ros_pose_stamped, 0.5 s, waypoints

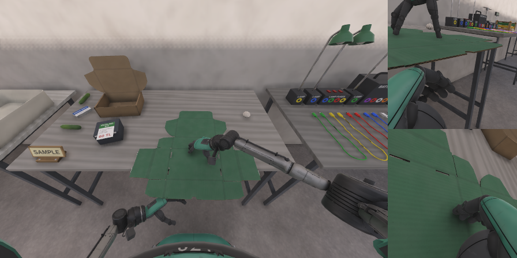R 475 -31 795, 3 3 -100, 53 85 4, 96, tips 15 -13 123, 21 106 124, 5 105 125, -13 107 122, -28 104 102. L 253 66 707, -16 -78 -61, -81 46 -37, 72, tips 15 -3 125, 21 -90 126, 4 -91 125, -12 -92 122, -27 -92 108. Base. Head 0 43. Camera 104 -2 1376, 69 0 -72, 0 -100 0
right_pose: {position: {x: 0.4751, y: -0.0312, z: 0.7947}, orientation: {x: 0.274, y: 0.962, z: 0.018, w: 0.012}}
right_gripper: {position: 0.0960}
right_thumb: {thumb_x: 0.0154, thumb_y: -0.0131, thumb_z: 0.1227}
right_index: {index_x: 0.0211, index_y: 0.1057, index_z: 0.1242}
right_middle: {middle_x: 0.0046, middle_y: 0.1052, middle_z: 0.1255}
right_ring: {ring_x: -0.0125, ring_y: 0.1067, ring_z: 0.1216}
right_little: {little_x: -0.0281, little_y: 0.1044, little_z: 0.1022}
left_pose: {position: {x: 0.2533, y: 0.0664, z: 0.7067}, orientation: {x: 0.383, y: -0.811, z: 0.353, w: 0.267}}
left_gripper: {position: 0.0724}
left_thumb: {thumb_x: 0.0147, thumb_y: -0.0030, thumb_z: 0.1246}
left_index: {index_x: 0.0209, index_y: -0.0903, index_z: 0.1256}
left_middle: {middle_x: 0.0040, middle_y: -0.0907, middle_z: 0.1255}
left_ring: {ring_x: -0.0124, ring_y: -0.0915, ring_z: 0.1216}
left_little: {little_x: -0.0274, little_y: -0.0924, little_z: 0.1081}
base: {forward: 0.0000, left: 0.0000, turn_left: 0.000}
head: {pan: 0.000, tilt: 0.750}

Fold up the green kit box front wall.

right_pose: {position: {x: 0.4734, y: -0.0323, z: 0.7822}, orientation: {x: 0.273, y: 0.962, z: 0.008, w: 0.006}}
right_thumb: {thumb_x: 0.0150, thumb_y: -0.0078, thumb_z: 0.1245}
right_index: {index_x: 0.0211, index_y: 0.1056, index_z: 0.1243}
right_middle: {middle_x: 0.0042, middle_y: 0.1118, middle_z: 0.1255}
right_ring: {ring_x: -0.0126, ring_y: 0.1067, ring_z: 0.1216}
left_pose: {position: {x: 0.2532, y: 0.0669, z: 0.7988}, orientation: {x: 0.415, y: -0.825, z: 0.321, w: 0.207}}
left_gripper: {position: 0.0728}
left_thumb: {thumb_x: 0.0148, thumb_y: -0.0028, thumb_z: 0.1246}
left_index: {index_x: 0.0209, index_y: -0.0908, index_z: 0.1257}
left_middle: {middle_x: 0.0041, middle_y: -0.0904, middle_z: 0.1255}
left_ring: {ring_x: -0.0125, ring_y: -0.0914, ring_z: 0.1216}
left_little: {little_x: -0.0273, little_y: -0.0923, little_z: 0.1076}
base: {forward: -0.0001, left: 0.0000, turn_left: 0.000}
